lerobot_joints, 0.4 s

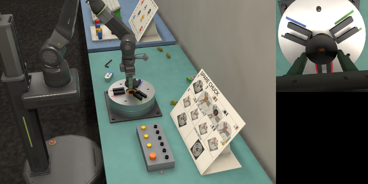R joints 13 34 104 0 42 -13, 440 -156 149, 0 0 -100, 0 -100 0, 71. Torso joints 509. Base. Camera 230 -1480 1051, 15 80 -59, 98 -19 0
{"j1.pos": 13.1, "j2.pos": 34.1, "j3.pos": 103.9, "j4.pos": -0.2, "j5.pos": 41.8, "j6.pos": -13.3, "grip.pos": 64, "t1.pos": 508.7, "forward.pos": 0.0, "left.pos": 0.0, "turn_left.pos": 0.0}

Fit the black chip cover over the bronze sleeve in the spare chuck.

{"j1.pos": 13.3, "j2.pos": 37.7, "j3.pos": 104.7, "j4.pos": -0.2, "j5.pos": 37.4, "j6.pos": -13.4, "grip.pos": 55, "t1.pos": 508.8, "forward.pos": 0.1, "left.pos": -0.2, "turn_left.pos": 0.0}
